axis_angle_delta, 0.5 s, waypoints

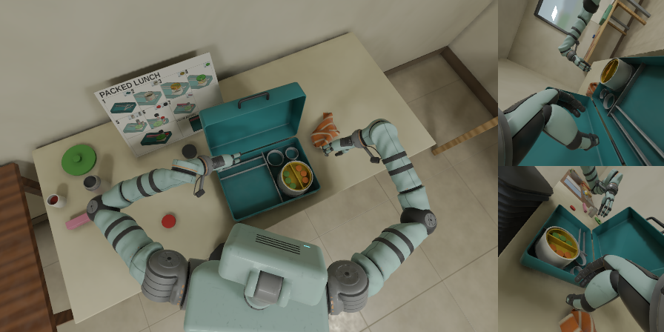R 541 -277 911, 0 0 -100, 0 100 0, 24, tips 13 21 105, 17 57 106, 3 58 105. L 461 104 957, 37 -18 -91, -35 88 -32, 43, tips 13 -11 105, 18 -67 105, 3 -67 105. Base. Camera 158 59 1823, 32 -2 -95, 6 -100 5

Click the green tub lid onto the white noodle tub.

right position: 0.0 0.0 0.0; rotation: -1.00 0.08 0.00 0.1; gripper: 2.4; thumb: 0.0 0.0 0.0; index: 0.0 0.0 0.0; middle: 0.0 0.0 0.0
left position: -0.3 19.9 1.0; rotation: -0.14 0.19 0.97 26.1; thumb: 0.0 -0.1 0.0; index: 0.0 0.1 0.0; middle: 0.0 0.1 0.0
base: 0.0 0.0 0.0
